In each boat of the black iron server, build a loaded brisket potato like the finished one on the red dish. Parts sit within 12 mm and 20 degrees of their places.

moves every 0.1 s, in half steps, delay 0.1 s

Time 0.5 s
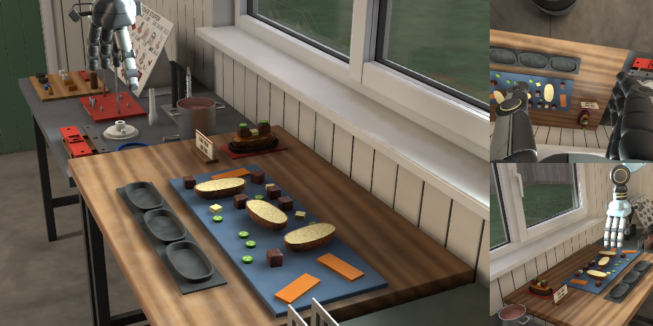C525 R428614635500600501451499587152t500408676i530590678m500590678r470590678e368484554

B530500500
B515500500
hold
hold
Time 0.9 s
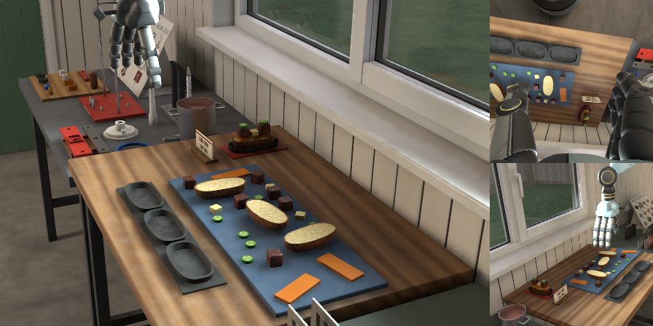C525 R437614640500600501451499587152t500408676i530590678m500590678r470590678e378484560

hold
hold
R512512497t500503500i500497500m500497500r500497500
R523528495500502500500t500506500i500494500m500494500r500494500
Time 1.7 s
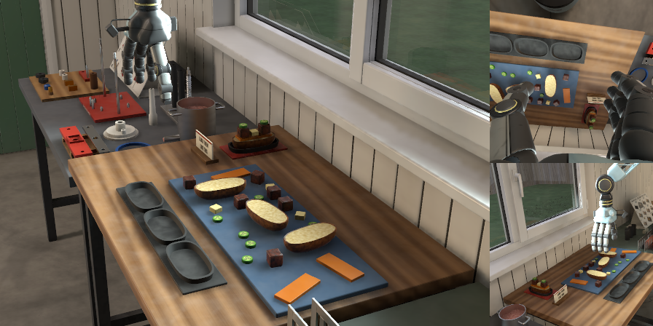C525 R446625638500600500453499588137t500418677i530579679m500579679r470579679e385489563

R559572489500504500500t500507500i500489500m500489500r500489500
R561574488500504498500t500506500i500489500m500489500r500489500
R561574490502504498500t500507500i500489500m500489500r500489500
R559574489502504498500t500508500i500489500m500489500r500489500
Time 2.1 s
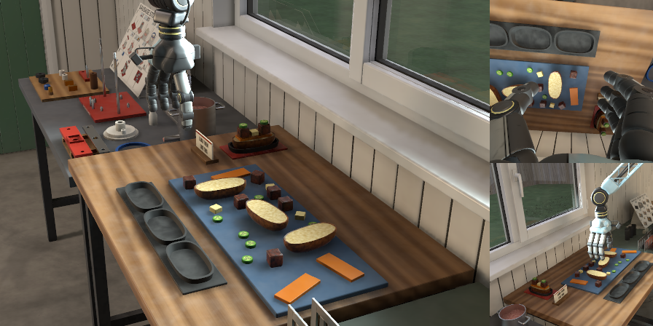C525 R459641636499600500456500590115t500426676i530565678m500565678r470565678e397499567

R559574489500504500500t500508499i500489500m500489500r500489500
R557574489500504500500t500509499i500489500m500489500r500489500
R557574491502504498500t500509500i500495500m500495500r500495500
R553570490502504498500t500510500i500495500m500495500r500495500
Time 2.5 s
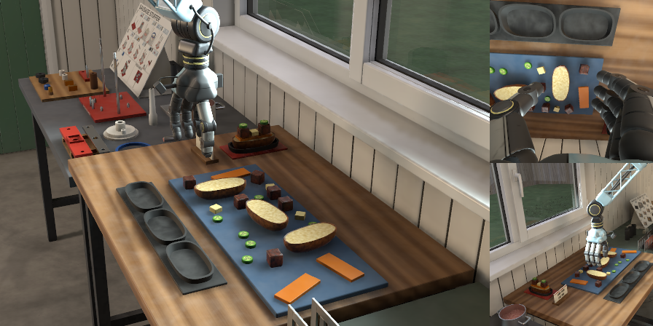C525 R474660633499600500459500591091t500437676i530552678m500552678r470552678e412514572

R549564491500504498500t500511500i500496500m500496500r500496500
R543558492500504498500t500511500
R531548493t500501500
R521536495t500509500i500493500m500493500r500493500
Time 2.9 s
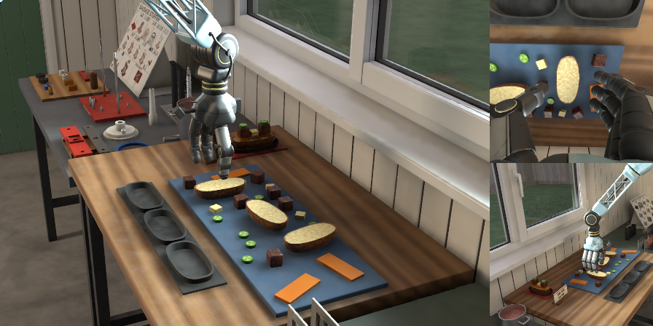C525 R483673631499600500462500592078t500447676i530548678m500548678r470548678e419525574

R512518497t500502500i500499500m500499500r500499500
Rt500504500i500499500m500499500r500499500
R498498500500502500500i500503500m500503500r500503500
Ri500502500m500502500r500502500
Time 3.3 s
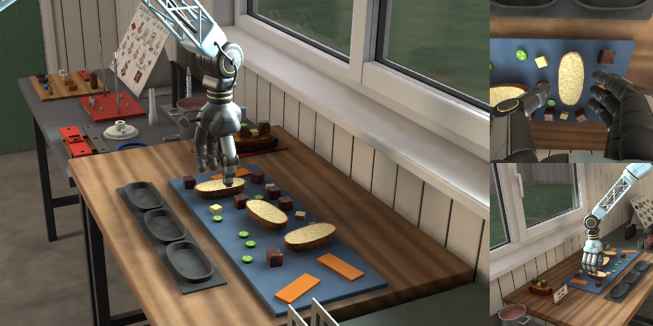C525 R484675631500600500462500593072t500450676i530546678m500546678r470546678e421527574

hold
R500500500
R502512500
R502526500502498500500
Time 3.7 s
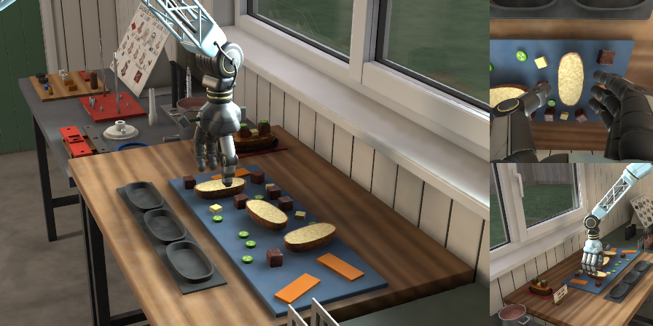C525 R484676631500600500462500593073t500450676i530547678m500547678r470547678e421528574

R500534500
R500534500t500502500i500498500m500498500r500498500
R500526500t500505500i500495500m500495500r500495500
R500516500
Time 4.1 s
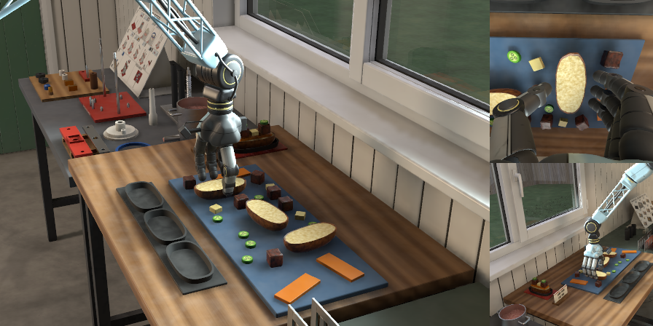C525 R485682631500600500462500592072t500451676i530547678m500547678r470547678e423531575

Rt500505500i500495500m500495500r500495500
Rt500505500i500495500m500495500r500495500
Rt500505500i500495500m500495500r500495500
Rt500505500i500495500m500495500r500495500
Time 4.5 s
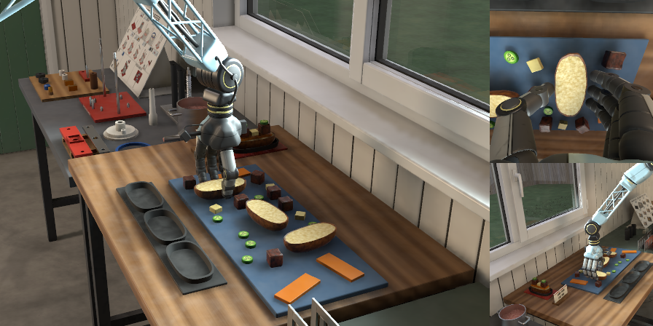C525 R484684631500600500462500592059t500457676i530540678m500540678r470540678e423532575

Rt500505500i500495500m500495500r500495500
Rt500500499i500495500m500495500r500495500
Rt500499500i500495500m500500499r500495500
Ri500495500m500501500r500495500
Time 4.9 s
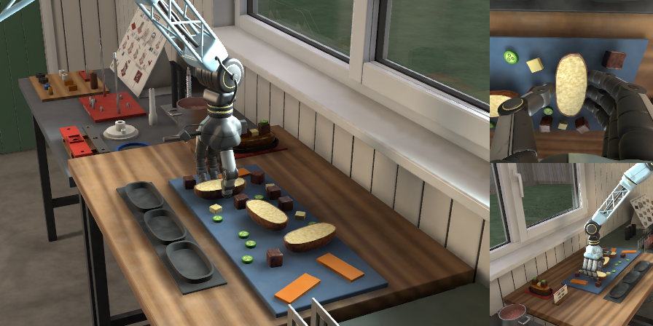C525 R484684631500600500462499592055t500458676i530535678m500537678r470535678e423532575

Ri500499500m500501500r500495500
Rt500503499m500498500r500499500
R500498500t500507499i500499500m500496500
R500488500i500498499
R496474499500504500500i500497499r500498499
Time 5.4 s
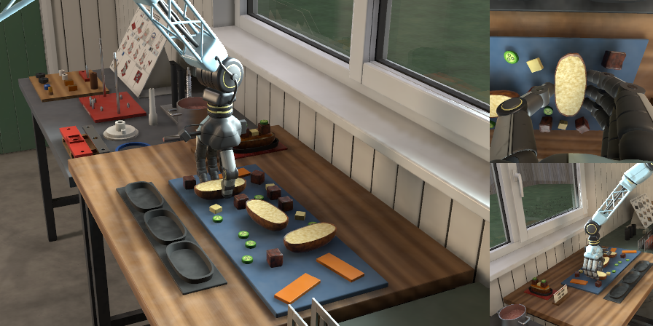C525 R484683631500600500462500592054t500459676i530534678m500536678r470534678e423532575

R483464498500516500500i500496499m500497499r500496499
R467462497500532500500
R450468497498546500500
R439476495498556500500
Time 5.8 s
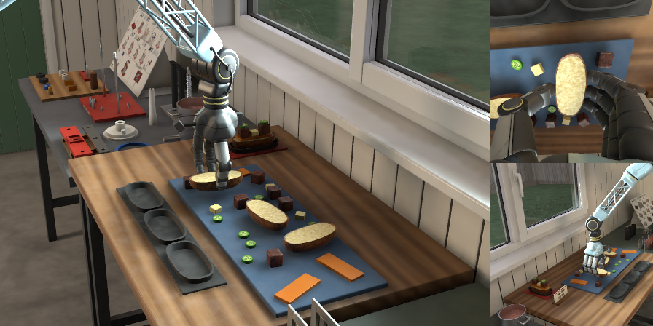C525 R479676631500600501478499598052t500459676i530533678m500535678r470533678e417524577

R436484496500560500500
R436488496500560500500e444462531
R436490496498560500500
R436494498498560500500
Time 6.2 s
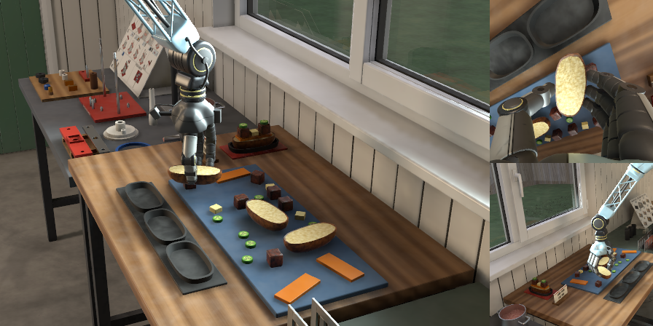C525 R467673630500600501517499598052t500459676i530533678m500535678r470533678e408517581

R436498496500560500500
R437500496500560500500
R436504496498560500500
R436506496498558500500
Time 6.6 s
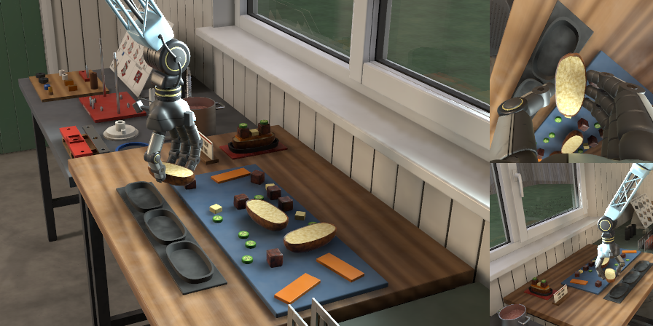C525 R452673629500600500564500577052t500459676i530533678m500535678r470533678e394510589

R444510496500552500500
R454514496500544500500
R467520497500532502500
R475522500498520502500
